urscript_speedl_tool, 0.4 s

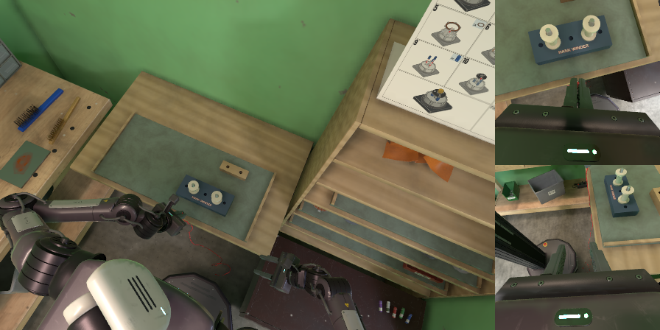R 136 1101 136, -71 64 30, 40 1 92, 41. L -142 1140 309, 35 85 38, 74 0 -68, 2. Base. Camera 1282, 7 91 41, 100 -8 0

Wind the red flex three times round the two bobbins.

speedl(in_tool([0.003, 0.002, -0.001, 0.00, 0.00, 0.00]), a=5) # right
rq_move(161) # right
speedl(in_tool([0.001, -0.002, 0.002, 0.00, 0.00, 0.00]), a=5) # left
rq_move(255) # left
set_base([0.000, 0.000, 0.000])
